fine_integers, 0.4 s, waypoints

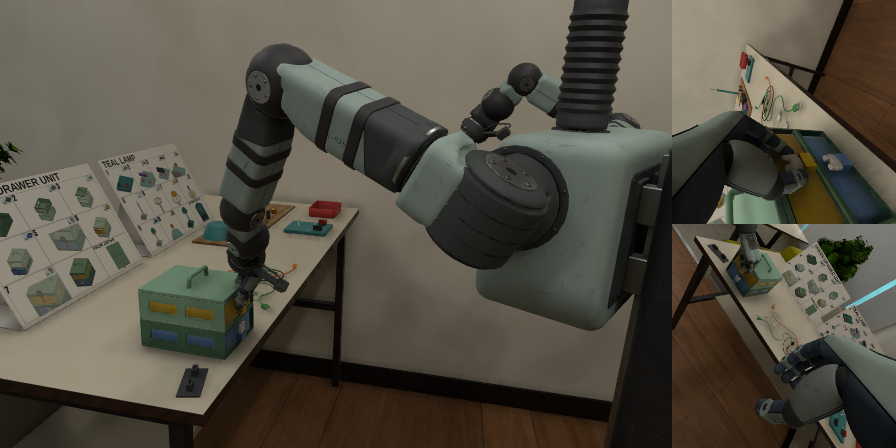R 414 -312 1095, 1 1 -100, 77 63 1, 32, tips 13 17 105, 17 61 106, 3 61 106, -10 62 102. L 579 126 896, 35 14 -92, -47 88 -4, 9, tips 13 -24 104, 13 -54 105, 5 -37 55, -9 -35 48. Base. Camera -167 724 1323, 63 -73 -27, -75 -66 4
41357,-31210,109528,13438,28357,160,3162,1302,1693,10482,1739,6122,10561,329,6109,10590,-1031,6209,10238,57859,12627,89641,-6755,26694,710,904,1261,-2397,10435,1264,-5397,10506,547,-3723,5489,-866,-3541,4843,0,0,0

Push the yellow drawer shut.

41420,-31149,109570,13435,28361,207,3161,1289,1704,10481,1834,6058,10561,332,6114,10586,-1036,6225,10241,57950,12792,89531,-6801,26703,743,1724,1259,-1764,10454,1255,-6060,10538,541,-3723,5621,-867,-3491,5018,-4,28,-3
